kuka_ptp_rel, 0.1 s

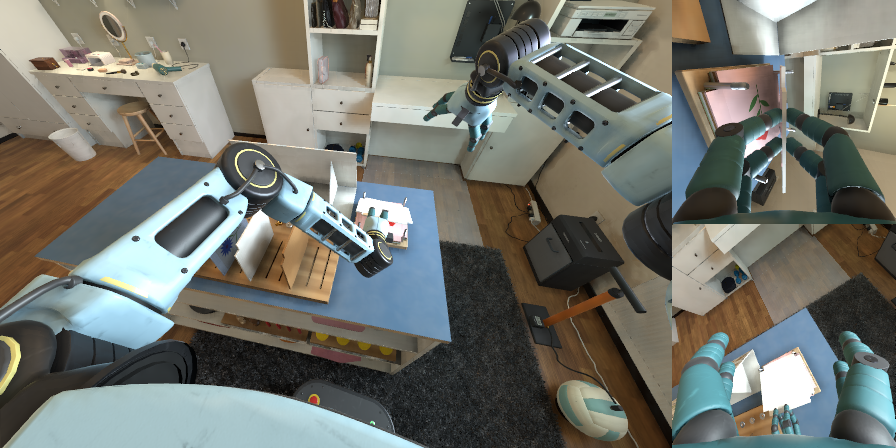R joints 103 12 -92 49 -102 67 -24, 733 -100 1156, 62 4 -79, -33 -89 -30, 112, tips 19 -66 131, 19 66 131, -19 66 131, -19 -66 131. L joints 91 5 -134 89 -162 73 126, 607 39 906, 92 8 -39, 39 -4 92, 0, tips 19 7 131, 19 -7 130, -19 -7 130, -19 7 131. Torso joints 722. Base. Head 17 50. Camera 129 22 1423, 62 19 -76, 29 -96 0

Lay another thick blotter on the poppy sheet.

R: PTP_REL {A1 -0.01, A2 -0.02, A3 0.00, A4 -0.05, A5 0.01, A6 -0.01, A7 -0.03}
L: PTP_REL {A1 -0.79, A2 -0.11, A3 -0.03, A4 -0.55, A5 -0.04, A6 -0.18, A7 0.14}
L: GRIP(0.5)
